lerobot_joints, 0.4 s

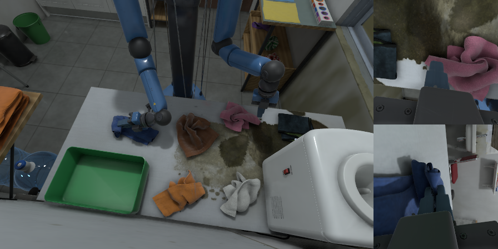R joints -29 19 52 -62 -103 26, 492 -203 800, 11 -92 -36, 5 -36 93, 8. L joints 35 -4 121 -2 -102 -46, 376 432 873, 18 17 -97, -15 -97 -20, 0. Torso joints 683. Base. Camera 823 145 1540, -45 -5 -89, -14 99 2
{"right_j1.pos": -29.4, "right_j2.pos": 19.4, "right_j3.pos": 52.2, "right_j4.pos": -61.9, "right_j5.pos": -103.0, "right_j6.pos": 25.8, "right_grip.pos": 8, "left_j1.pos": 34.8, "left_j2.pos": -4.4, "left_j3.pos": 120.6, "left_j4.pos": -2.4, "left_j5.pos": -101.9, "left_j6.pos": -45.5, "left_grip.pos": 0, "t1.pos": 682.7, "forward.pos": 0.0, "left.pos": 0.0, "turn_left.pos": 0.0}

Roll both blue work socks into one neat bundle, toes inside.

{"right_j1.pos": -25.1, "right_j2.pos": 13.0, "right_j3.pos": 71.4, "right_j4.pos": -52.3, "right_j5.pos": -100.8, "right_j6.pos": 14.5, "right_grip.pos": 0, "left_j1.pos": 34.8, "left_j2.pos": -4.4, "left_j3.pos": 120.5, "left_j4.pos": -2.4, "left_j5.pos": -101.8, "left_j6.pos": -45.5, "left_grip.pos": 0, "t1.pos": 682.7, "forward.pos": 0.0, "left.pos": 0.1, "turn_left.pos": 0.0}
